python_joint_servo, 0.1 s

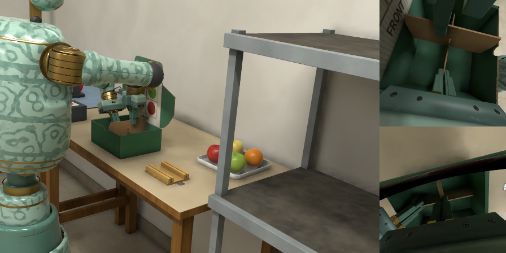R joints 88 2 -97 75 -126 98 -137, 481 38 909, -1 0 -100, 1 -100 0, 2. L joints 61 45 -75 101 104 -69 -24, 456 118 863, 1 -53 -85, -100 -1 0, 2. Torso joints 336. Base. Camera -504 -1470 1472, 62 72 -30, 77 -63 8
right.servo_j([1.544, 0.040, -1.687, 1.303, -2.198, 1.704, -2.386])
right.gripper.move(0.002)
left.servo_j([1.071, 0.787, -1.302, 1.758, 1.817, -1.204, -0.413])
left.gripper.move(0.002)
torso.move(0.336)
base.move(0.000, 0.000, 0.000)

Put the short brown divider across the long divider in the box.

right.servo_j([1.527, 0.027, -1.694, 1.282, -2.203, 1.687, -2.384])
right.gripper.move(0.000)
left.servo_j([1.069, 0.786, -1.303, 1.755, 1.817, -1.204, -0.416])
left.gripper.move(0.000)
